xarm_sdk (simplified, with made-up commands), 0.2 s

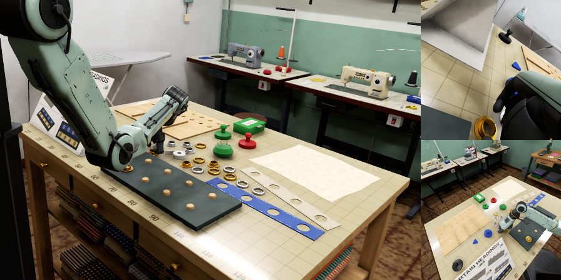R 91 607 15, 0 -1 -100, -70 71 -1, 27, tips 22 24 129, 22 88 130, 8 52 89, -13 48 80. Base. Camera 540 -622 595, -18 91 -37, 97 22 7
arm.set_servo_cartesian([91.0, 607.2, 14.8, -179.6, -0.2, -135.4])
arm.set_gripper_position(202)
arm.move_thumb(22.1, 23.9, 129.0)
arm.move_index(22.0, 88.3, 129.9)
arm.move_middle(8.1, 52.4, 89.3)
arm.move_ring(-13.4, 48.2, 79.8)
base.move(0.0, 0.0, 0.0)

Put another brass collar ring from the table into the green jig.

arm.set_servo_cartesian([90.8, 606.8, -2.3, -179.8, 0.0, -135.4])
arm.set_gripper_position(204)
arm.move_thumb(22.2, 23.8, 129.0)
arm.move_index(21.6, 88.4, 129.9)
arm.move_middle(8.2, 52.4, 88.8)
arm.move_ring(-13.5, 48.4, 79.1)
base.move(-0.1, 0.0, 0.0)
